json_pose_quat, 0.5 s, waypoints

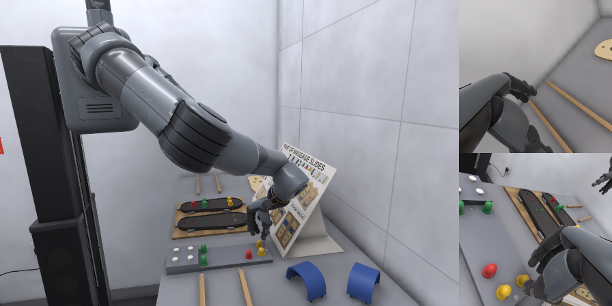R 439 -162 61, 0 1 -100, -37 93 1, 20, tips 17 29 124, 25 65 124, 6 65 124, -13 40 67. L 360 404 173, 0 1 -100, -40 -92 -1, 96, tips 17 12 122, 29 -106 124, 6 -107 125, -13 -40 67. Base. Camera 174 -812 479, 26 94 -23, 96 -27 -3
{"right": {"position": [0.439, -0.162, 0.061], "rotation": [0.003, -0.189, 0.982, 0.005], "gripper": 0.020, "thumb": [0.017, 0.029, 0.124], "index": [0.025, 0.065, 0.124], "middle": [0.006, 0.065, 0.124], "ring": [-0.013, 0.040, 0.067]}, "left": {"position": [0.360, 0.404, 0.173], "rotation": [0.003, -0.979, 0.203, 0.000], "gripper": 0.096, "thumb": [0.017, 0.012, 0.122], "index": [0.029, -0.106, 0.124], "middle": [0.006, -0.107, 0.125], "ring": [-0.013, -0.040, 0.067]}, "base": [0.000, 0.000, 0.000]}

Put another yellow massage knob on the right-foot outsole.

{"right": {"position": [0.439, -0.162, 0.033], "rotation": [0.003, -0.189, 0.982, 0.003], "index": [0.026, 0.065, 0.124]}, "left": {"ring": [-0.013, -0.040, 0.066]}}
